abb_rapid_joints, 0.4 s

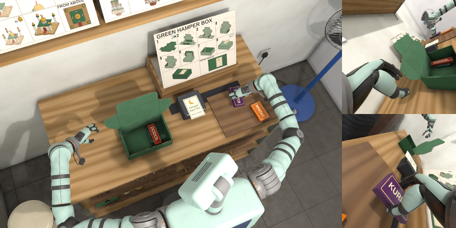R joints 35 64 -14 73 128 -93 -59, 529 -424 73, 20 -4 -98, 16 99 -1, 53, tips 13 8 104, 17 73 105, 3 73 105. L joints 32 69 -9 93 132 -68 -17, 539 314 193, 11 -41 -91, -65 66 -38, 32, tips 13 -17 105, 17 -62 106, 3 -62 105. Torso joints 202. Base. Camera -12 260 1604, 34 -20 -92, -37 -93 6
T_ROB_R: MoveAbsJ [35.3,64.4,-14.3,72.8,127.9,-92.6,-59.5], vmax, fine, tool0;
T_ROB_R: g_MoveTo 52.6;
T_ROB_R: Set_thumb [12.8,7.8,104.5];
T_ROB_R: Set_index [17.4,72.7,105.2];
T_ROB_R: Set_middle [3.2,73.3,105.4];
T_ROB_L: MoveAbsJ [32.1,68.7,-9.0,92.5,131.8,-68.2,-17.4], vmax, fine, tool0;
T_ROB_L: g_MoveTo 32.4;
T_ROB_L: Set_thumb [12.6,-16.8,104.9];
T_ROB_L: Set_index [17.2,-61.5,105.5];
T_ROB_L: Set_middle [2.9,-62.0,104.9];
Set_torso [201.8];
Set_base [0.0,0.0,0.0];

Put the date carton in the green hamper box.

T_ROB_R: MoveAbsJ [34.7,65.0,-16.4,87.0,123.6,-87.4,-48.8], vmax, fine, tool0;
T_ROB_R: g_MoveTo 37.7;
T_ROB_R: Set_thumb [13.7,29.0,101.3];
T_ROB_R: Set_index [16.9,57.7,104.3];
T_ROB_R: Set_middle [3.4,66.3,104.4];
T_ROB_L: MoveAbsJ [32.0,68.7,-9.0,92.6,131.8,-68.2,-17.4], vmax, fine, tool0;
T_ROB_L: g_MoveTo 32.6;
T_ROB_L: Set_thumb [12.7,-16.8,104.9];
T_ROB_L: Set_index [17.3,-61.2,105.0];
T_ROB_L: Set_middle [2.9,-62.0,104.8];
Set_base [0.0,-0.1,0.0];
